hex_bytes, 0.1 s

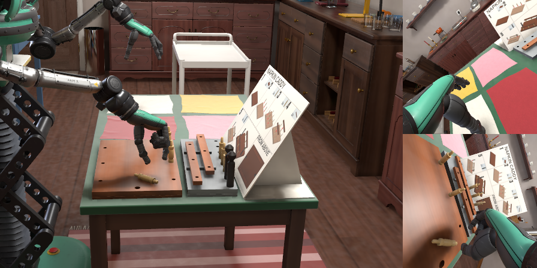R -104 556 1331, 23 91 -34, 84 0 55, 22, tips 15 21 124, 15 72 125, 7 44 74, -10 41 66, -21 39 59. L -198 416 1936, 1 100 0, -99 1 -12, 96, tips 15 12 123, 21 -106 124, 4 -106 125, -13 -107 122, -28 -104 102. Base. Camera 1406, 1 34 94, 100 -3 0

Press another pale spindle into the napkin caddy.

81C7DC8197BD76A789C50800800800800800800800800800800800800800800800800800800800800800000800800800800800800800800800800800800800800800800800800
